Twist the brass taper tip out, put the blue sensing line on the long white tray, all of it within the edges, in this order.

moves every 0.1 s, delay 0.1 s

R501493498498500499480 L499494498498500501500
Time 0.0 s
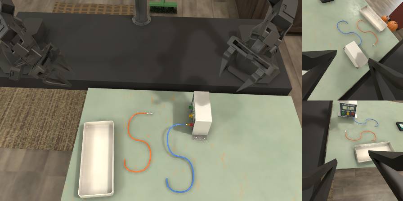C554 R440657382567573483505473404066 L558651374453583469438495579066

R506493497499500498500
R514495496
R530498492500501497500
R547502488501501496500
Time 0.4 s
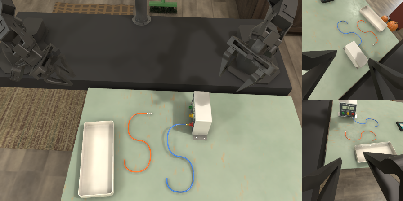C554 R441657382567573483505474404046 L558651374453583469438495579066

R561506485502501496500
R567509483502501496500
R569509483502502496500
R570509483502502496500
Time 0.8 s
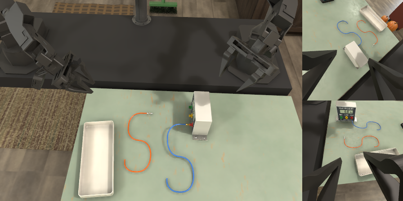C554 R458662378568572485503477403046 L558651374453583469438495579066

R570509483502501496500
R570510483501501496500
R569511484501501496500
R569511485501501495500
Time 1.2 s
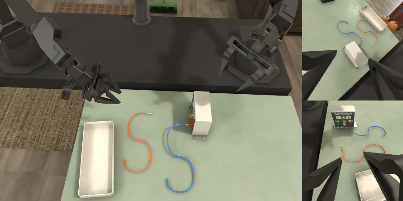C554 R479668373569571487500482402046 L558651374453583469438495579066

R570512486501501495500
R571512485502501495500
R571513486502501496500
R569514487502501496500
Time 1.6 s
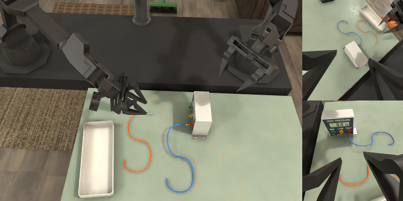C554 R499676368571570488498486401046 L558651374453583469438495579066

R564515489501500496500
R558515491501500495500
R547511493
R534504495
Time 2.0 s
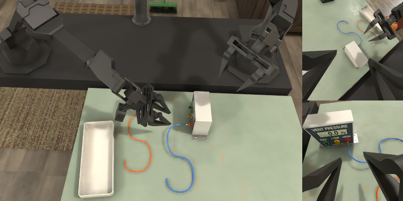C554 R517685365572569490496490401046 L558651374453583469438495579066

R523497497
R516491499
hold
hold
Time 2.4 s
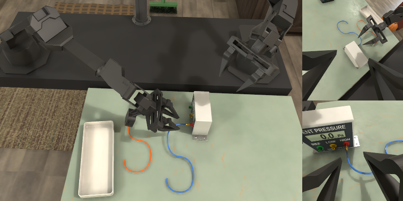C554 R523689363572568490496490401046 L558651374453583469438495579066

hold
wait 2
R510487503500500497472
R515491506502501496500
R521496509505502495500
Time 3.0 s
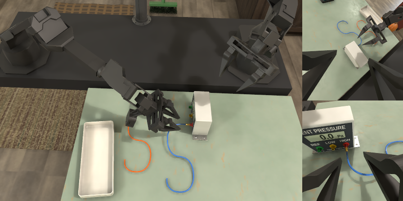C554 R524690363572568490496490401034 L558651374453583469438495579066

R526500511506502495500
R527501509505502495500
R525500506503501496500
R520496503
